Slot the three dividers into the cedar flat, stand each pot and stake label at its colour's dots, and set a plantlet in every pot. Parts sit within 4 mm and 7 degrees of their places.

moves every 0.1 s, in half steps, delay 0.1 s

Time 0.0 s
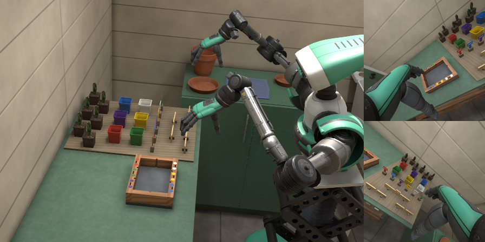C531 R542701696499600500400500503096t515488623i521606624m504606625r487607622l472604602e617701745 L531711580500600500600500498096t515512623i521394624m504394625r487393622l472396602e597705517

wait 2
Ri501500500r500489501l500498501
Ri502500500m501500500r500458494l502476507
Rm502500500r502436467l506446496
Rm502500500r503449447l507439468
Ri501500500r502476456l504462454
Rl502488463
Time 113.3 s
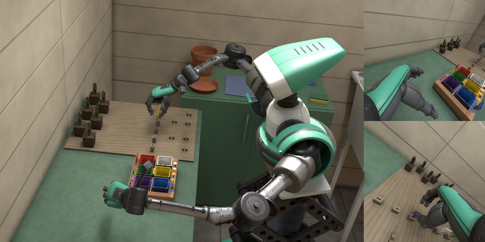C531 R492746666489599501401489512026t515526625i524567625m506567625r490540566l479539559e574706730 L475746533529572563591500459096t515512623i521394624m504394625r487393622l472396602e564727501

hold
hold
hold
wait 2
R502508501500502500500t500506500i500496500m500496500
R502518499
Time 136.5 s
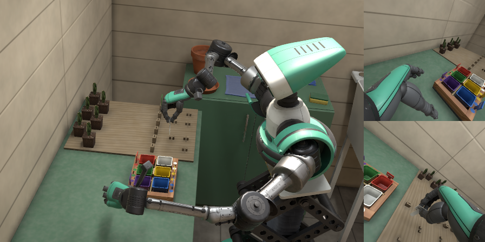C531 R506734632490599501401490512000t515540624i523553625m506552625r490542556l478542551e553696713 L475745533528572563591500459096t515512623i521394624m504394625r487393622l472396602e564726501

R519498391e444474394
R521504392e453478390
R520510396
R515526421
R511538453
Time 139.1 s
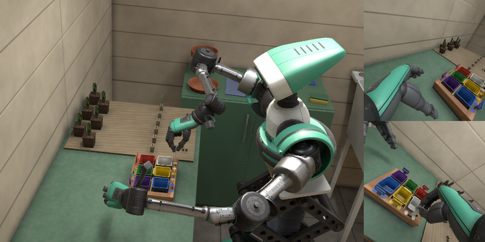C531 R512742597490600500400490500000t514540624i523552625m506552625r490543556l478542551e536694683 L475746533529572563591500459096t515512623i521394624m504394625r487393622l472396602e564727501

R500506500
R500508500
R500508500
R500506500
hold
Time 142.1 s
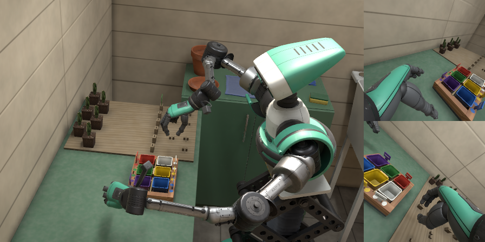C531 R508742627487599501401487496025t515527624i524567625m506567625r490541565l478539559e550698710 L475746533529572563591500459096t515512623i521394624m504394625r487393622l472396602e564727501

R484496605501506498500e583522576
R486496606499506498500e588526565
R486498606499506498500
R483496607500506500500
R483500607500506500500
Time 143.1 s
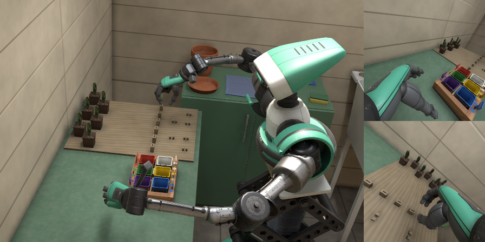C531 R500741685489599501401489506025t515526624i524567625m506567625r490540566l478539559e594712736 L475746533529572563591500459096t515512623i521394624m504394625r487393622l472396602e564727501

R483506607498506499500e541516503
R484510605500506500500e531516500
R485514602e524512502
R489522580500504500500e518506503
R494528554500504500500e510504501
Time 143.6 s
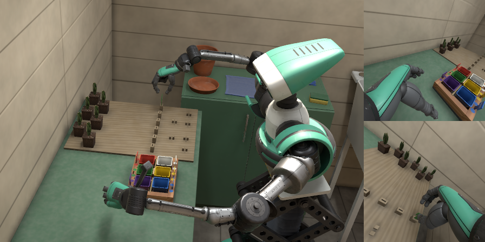C531 R496744713489599501401489511025t515526624i524567625m506567625r490540566l478539559e604716737 L475746533529572563591500459096t515512623i521394624m504394625r487393622l472396602e564727500

R497520526e504504499
R498506508
hold
hold
hold
hold
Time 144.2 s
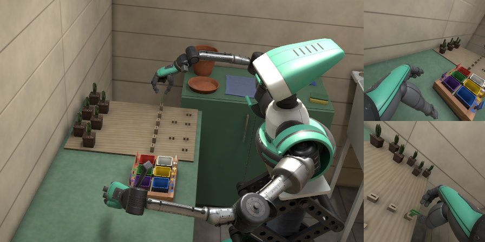C531 R496748718489599501401489512025t515526624i524567625m506567625r490540566l478539559e606717736 L475746533529572563591500459096t515512623i521394624m504394625r487393622l472396602e564727500

R501500498
hold
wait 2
R501508498t500505500i500496500m500495500
R501518498500502500500
R502524499i500496500m500495500
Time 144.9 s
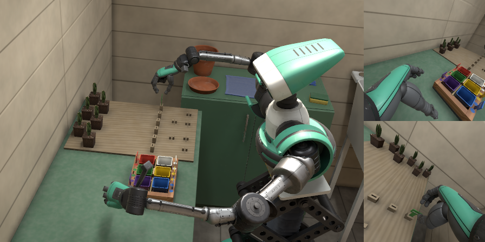C531 R496749718489599501401489512021t515529624i524565625m506565625r490540566l478539559e606717736 L475746533529572563591500459096t515512623i521394624m504394625r487393622l472396602e564727500

R502524501t500504500i500496500m500495500
R500518500t500504500i500496500m500495500
R500512500i500495500m500495500
Rt500504500i500495500m500495500
Rt500504500i500495500m500495500
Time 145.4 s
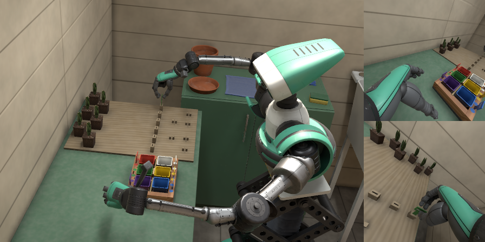C531 R496754718489599501401489513009t515534624i524559625m506558625r490540566l478539559e606717736 L475746533529572563591500459096t515512623i521394624m504394625r487393622l472396602e564728500

Rt500504500i500495500m500495500
Rt500504500i500495500m500495500
Ri500495500
R500496500t501504498i499499499m500498498
R500476500t501508497i499498498m499497497r500500498l501500498
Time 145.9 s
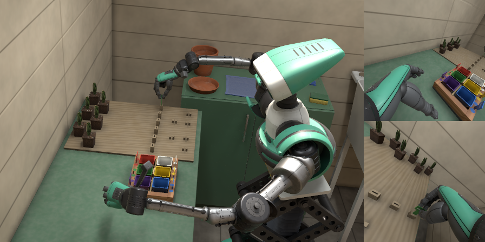C531 R496754718489599501401489513000t515538625i524552626m507552626r490540566l478539559e607717736 L475746533529572563591500459096t515512623i521394624m504394625r487393622l472396602e564727500

R501454498t501512496i498497498m499496497r500500497
R499444481t501510496l501500497
R495446459m500495498r500500497
R490454431t501509497i499495498r500500497l500500498
R486464407l500500498
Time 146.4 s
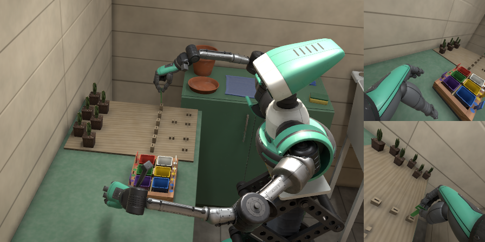C531 R495743713489599501401489513000t515540623i523553625m506552625r490540563l479539556e603716737 L475746533529572563591500459096t515512623i521394624m504394625r487393622l472396602e564727500

R483470396r500500497l500500498
R483474394e429472487
R485478394r500501497l500501498e424468481
R485480394e423464477 Le502494501
R486484392
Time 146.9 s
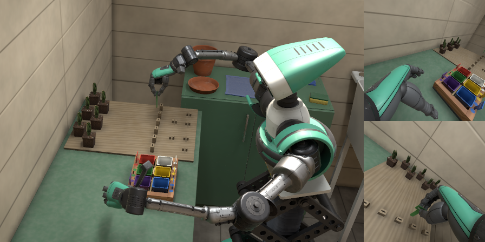C531 R490735684490599501401489513000t515539624i523552625m506552625r490541558l479540553e582708733 L475745533528572563591500459096t515512623i521394624m504394625r487393622l472396602e565726501

R484482392r499501498l500501498
R484486392
R483484394e422464444
R485486394r500502499
R486486392
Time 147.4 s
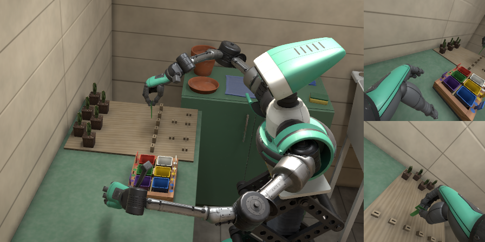C531 R486731658490599501401490513000t515539624i523552625m506552625r490542556l478541551e564701723 L475746533529572563591500459096t515512623i521394624m504394625r487393622l472396602e564726500

R484492392
R482492391e438470417
R484494392500498500500
R486492392
R486496392500500500500
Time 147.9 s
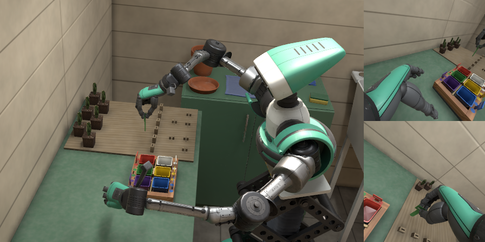C531 R481729628490600501401490512000t515539624i523552625m506552625r490543556l478541551e546693703 L475746533529572563591500459096t515512623i521394624m504394625r487393622l472396602e564727500

R484500392e461486398
R484504392e470488398
R483508394e476496398
R485522396e482508400
R487534405e487516405
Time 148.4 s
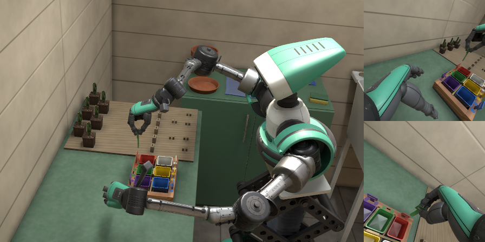C531 R476729599491600501401491512000t515539624i523552625m506552625r490543556l478541551e536690676 L475746533529572563591500459096t515512623i521394624m504394625r487393622l472396602e564726500

R491544433
R494550467t500509497i500497499
R496534491
hold
hold
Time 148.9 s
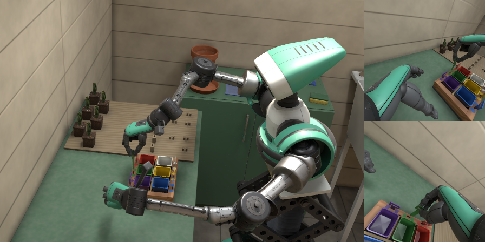C531 R474740584491600501401491513000t515539624i524553625m506552625r490543556l478541551e533695661 L475746533529572563591500459096t515512623i521394624m504394625r487393622l472396602e565726500

hold
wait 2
R499500502
hold
R501500502
hold
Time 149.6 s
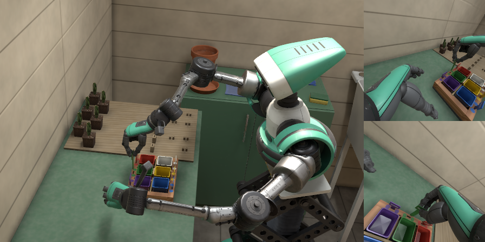C531 R474740584491600501401491512000t515539624i524553625m506552625r490543556l478541551e533695661 L475746533529572563591500459096t515512623i521394624m504394625r487393622l472396602e565726500

hold
R500498500
R500500500502496501500
R502502499500492500500
R502506499500490500500
R502506499500488500500
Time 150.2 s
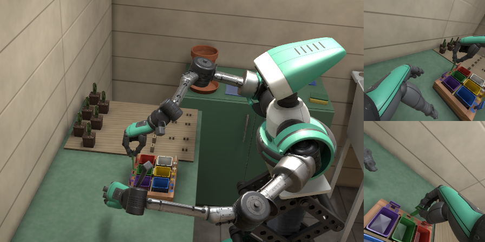C531 R474740584491600501401491510000t515539624i524553625m506552625r490543556l478541551e533696662 L475746533529572563591500459096t515512623i521394624m504394625r487393622l472396602e564726500

R502506499500490500500
R502504499
R500504500
R500506500
R500508500
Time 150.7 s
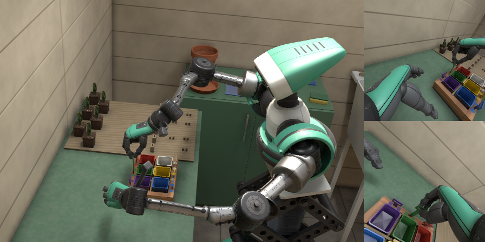C531 R474742584491600501401490503000t515539624i524553625m506552625r490543556l478541551e533697664 L475746533529572563591500459096t515512623i521394624m504394625r487393622l472396602e564726500

R502508501
R502506501
hold
R500500500
hold
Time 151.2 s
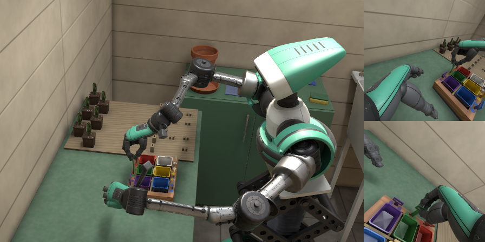C531 R474744584491600501401491503000t515539624i524553625m506552625r490543556l478541551e533697664 L475746533529572563591500459096t515512623i521394624m504394625r487393622l472396602e564726500

hold
R502518501498498501500
R503536503e497510510
R501542504496498501500
R501536504496498501500
R501522502
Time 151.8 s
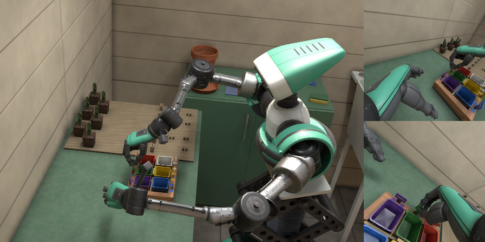C531 R474751584490599498401490502000t515539624i524553625m506552625r490543556l478541551e532700665 L475746533529572563591500459096t515512623i521394624m504394625r487393622l472396602e564727500

hold
hold
hold
R500498500t500507498i499497499
Rt500502499i500499499m500499499
Rt500499500i500501500m500501500
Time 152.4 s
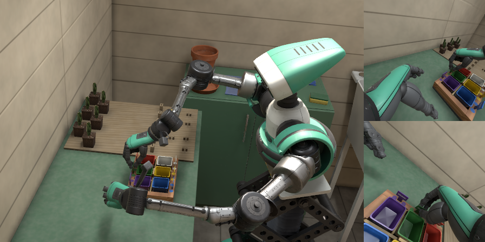C531 R474753584490599498401490502000t515539624i524553625m506552625r490543556l478541551e532701666 L475746533529572563591500459096t515512623i521394624m504394625r487393622l472396602e564727500

Rt500499500i500502500m500502500
R502498501t500498500i500502500m500502500
R499494502t500498500i500503500m500502500
R495472509t500494500i500506500m500507500r500499501l500499501
R490452522499502502500t500489500i500512500m500513500r500499502l501498503
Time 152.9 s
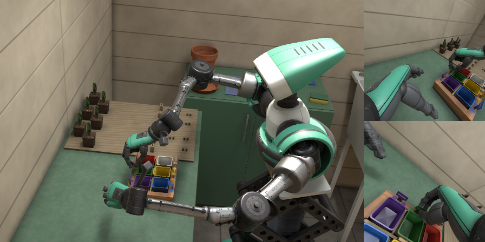C531 R474752584490599498401490502003t515537624i524555625m506554625r490543556l478541551e532701666 L475746533529572563591500459096t515512623i521394624m504394625r487393622l472396602e564727500

R480446551501504502500t500486500i500514500m500515500r500498506l501498505
R469454576501506502500t500490500r500499504e511478553
R460464593501508502500r500497504e511482557
R457472596501510502500r500499505l500500502e515488560
R457478596502508501500
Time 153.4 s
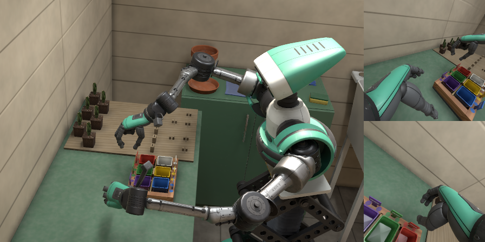C531 R468740600487599499401487506033t515523624i524570625m507571625r490541561l479539556e534696677 L475745533528572563591500459096t515512623i521394624m504394625r487393622l472396602e564726500

R457480596501508502500l500500502
R459484599501508502500l500500502
R459486599501508502500r500500501
R457488598501510502500e518502542
R455490598501510502500l501500501e519500538
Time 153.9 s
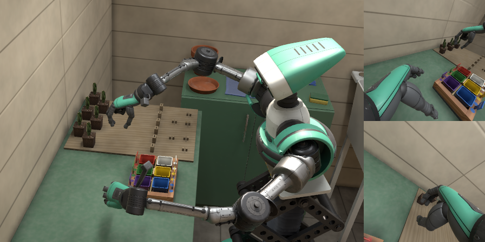C531 R457735626486599501402486513034t515522624i524571625m507571625r490540566l478539559e539697692 L475746533529572563591500459096t515512623i521394624m504394625r487393622l472396602e564727500

R457492598501508502500e517504536
R459498597501508502500e514506531
R465504582501508502500
R473506561501506502500
R485504533
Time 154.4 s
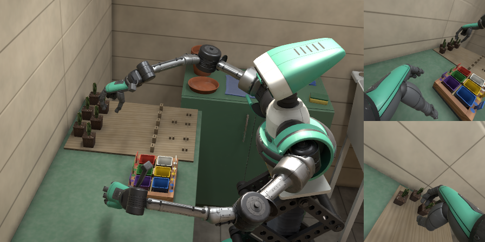C531 R446735652484599503404484521034t515522624i524571625m507571625r490540566l479539559e543698700 L475746533529572563591500459096t515512623i521394624m504394625r487393622l472396602e564727500

hold
hold
hold
hold
hold
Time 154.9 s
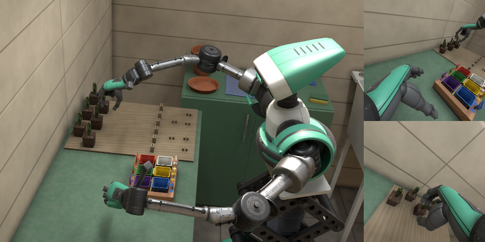C531 R444735656483599504404483522034t515522624i524571625m507571625r490540566l479539559e543699701 L475746533529572563591500459096t515512623i521394624m504394625r487393622l472396602e564727500

B500499501
L501498502500502500500 B502498503
L502498507 B504497505
L501500511500504500500 B505495508
L501502511500504500500 B506493511
L503498513500506500500 B508491514
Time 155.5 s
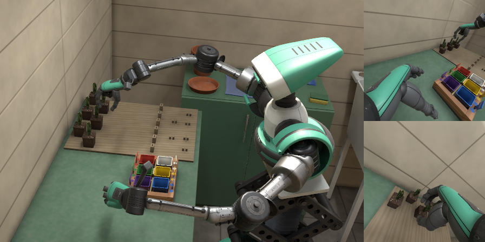C531 R441735654483599503404483520034t515522624i524571625m507571625r490540566l479539559e540699701 L475746533529572563591500459096t515512623i521394624m504394625r487393622l472396602e564727501

L504498516500506500500 B510490515
L502500515500506500500 B510490516
L502502515500506500500 B510489517
L505500514500506500500 B511489517
L506498514500508500500 B511489517
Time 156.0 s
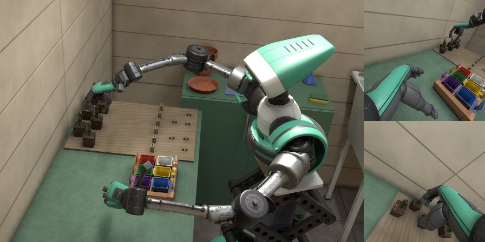C531 R433735648483599503403483515034t515522624i524571625m507571625r490540566l479539559e530699701 L475746533528572564591500459096t515512623i521394624m504394625r487393622l472396602e564727504

L504498516500508500500 B509490515
L503500513500506500500 B508491514
L505498512500504500500 B508492512
L504498507500504500500 B506494510
L501500504 B504496507
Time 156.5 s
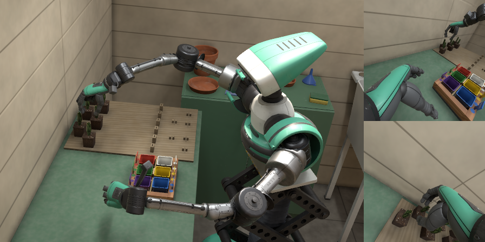C531 R426735642483599502402483510034t515522624i524571625m507571625r490540566l479539559e519699700 L475746533529572563591500459096t515512623i521394624m504394625r487393622l472396602e563727506

L501498502 B503497504
hold
hold
hold
hold
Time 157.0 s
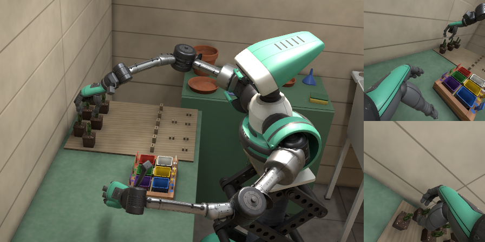C531 R425735641483599501402483509034t515522624i524571625m507571625r490540566l479539559e517699700 L475746533529572563591500459096t515512623i521394624m504394625r487393622l472396602e563727507

hold
hold
R502520499
R505536497
R502530499
hold
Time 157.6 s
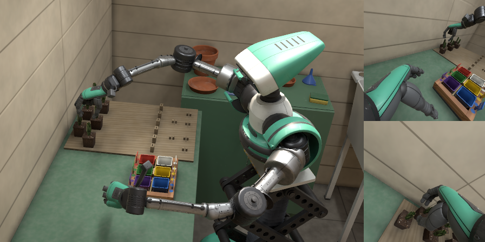C531 R425739641483599501402483509034t515522624i524571625m507571625r490540566l479539559e517701700 L475746533528572563591500459096t515512623i521394624m504394625r487393622l472396602e563727507

hold
hold
R504516495t500504500i500496500m500495500
R504536493500502500500
R504546493t500504500m500495500
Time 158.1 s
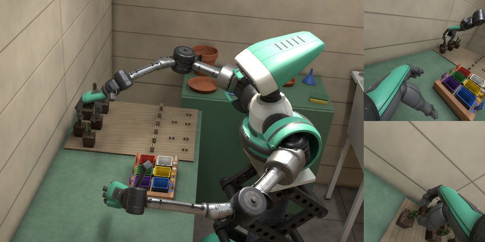C531 R426743640483599501402483509030t515524624i524569625m507569625r490540566l479539559e516702700 L475745533528572563591500459096t515512623i521394624m504394625r487393622l472396602e563727507

R501542496t500503500i500496500m500495500
R500534500t500503500i500496500m500495500
R502520501t500503500m500495500
R502510501t500503500i500496500m500495500
Rt500504500i500496500m500495500
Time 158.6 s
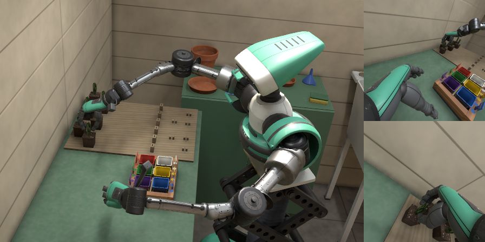C531 R426752639483599502402483510019t515528624i524563625m507561625r490540566l479539559e516705700 L475746533528572563591500459096t515512623i521394624m504394625r487393622l472396602e563727507

Rt500504500i500496500m500495500
Rt500501500i500496500m500495500
Rt500499500i500496500m500499499
Rt500502499i499500500m500499499
Rt501508498i499499499m500498498r500501498l500500498
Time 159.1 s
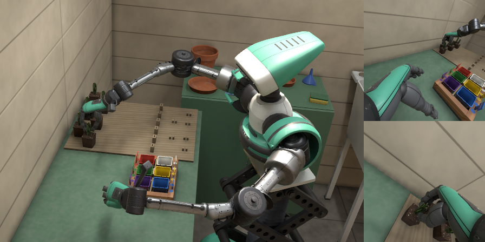C531 R426752639483599502402483510012t515530624i524558625m507556625r490540566l479539559e516706700 L475746533528572563591500459096t515512623i521394624m504394625r487393622l472396602e563727507

Rt501506499m500498499r500500497
Ri500498499m499497499l500500497
R500494500t500504499i499496499r500500497
R500474500t500506499m500497499r500500497l501501498e499484496
R503452497r500500497l501501498e501476496
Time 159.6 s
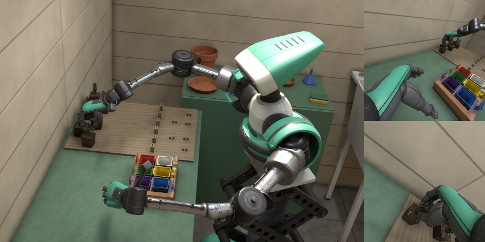C531 R426750639483599501402483510009t515532624i523559625m506554624r490540562l479539556e516704700 L475746533529572563591500459096t515512623i521394624m504394625r487393622l472396602e563727507

R518444480t500507498i500496499m500497499r500500497l501501498e502474494
R536448460t500508498i500495499l500500498
R550454439500498500500m500496499r500501497l500500498
R562462424t501509497i499494498l500500498
R568468417501496498500t501510497m500495498l500501498
